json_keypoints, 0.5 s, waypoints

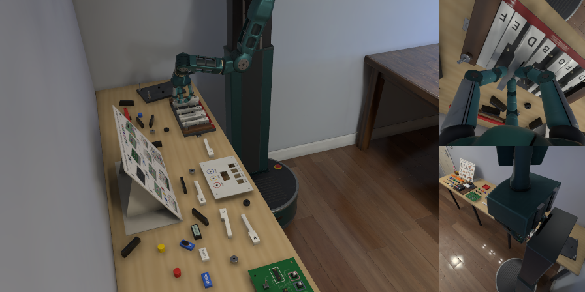R -19 -383 71, -5 0 -100, 100 4 -5, 15, tips 0 -18 152, 12 7 151, -13 7 150. Base. Camera 1615 -692 954, -78 23 -58, 31 95 -3
{"arm": {"points": [-13.1, -383.0, 191.0, -36.7, -384.2, 72.1, -2.0, -382.7, 70.3], "thumb": [0.0, -18.2, 151.8], "index": [12.3, 7.1, 150.7], "middle": [-12.6, 7.3, 150.4]}, "base": [0.0, 0.0, 0.000]}

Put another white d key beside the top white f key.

{"arm": {"points": [-21.0, -382.6, 177.1, -38.6, -382.6, 58.0, -18.4, -382.7, 56.7], "thumb": [0.0, -6.6, 146.8], "index": [8.4, -1.8, 147.1], "middle": [-9.8, -0.6, 148.4]}}
